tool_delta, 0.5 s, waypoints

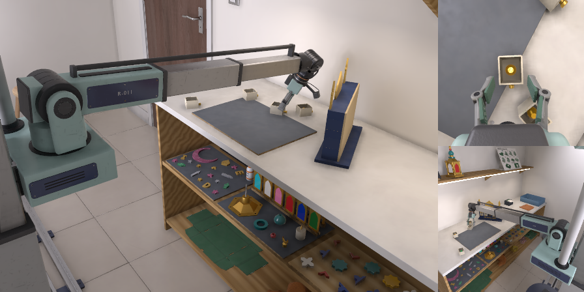R 282 752 1700, -39 90 18, 41 0 91, 64. Base. Camera 801, 0 49 87, 100 -1 0

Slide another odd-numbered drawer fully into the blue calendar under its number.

R492500518500500500500 B500500500
